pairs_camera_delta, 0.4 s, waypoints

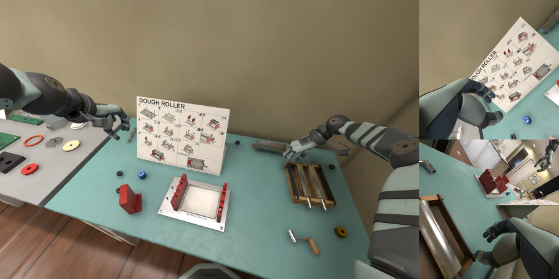R 356 84 655, 1 69 73, -100 5 -3, 27, tips 13 20 104, 20 59 105, 5 60 106, -8 34 55. L -262 -22 454, 0 69 72, -16 71 -69, 27, tips 12 -20 104, 20 -59 105, 5 -59 106, -8 -34 55. Base. Camera 1480, 0 -70 -72

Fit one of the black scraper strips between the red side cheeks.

R: position x=+126 y=+67 z=-49 rotation rx=-0.7 ry=+8.1 rz=+9.2 grip=+1 thumb thumb_x=+0 thumb_y=-1 thumb_z=+0 index index_x=+0 index_y=+0 index_z=+0 middle middle_x=+0 middle_y=+0 middle_z=-1 ring ring_x=+0 ring_y=+0 ring_z=+0 | L: position x=+0 y=+0 z=-1 grip=-1 thumb thumb_x=+0 thumb_y=+1 thumb_z=+0 ring ring_x=+0 ring_y=+0 ring_z=-1 | base forward=+0 left=+0 turn_left=+0.0
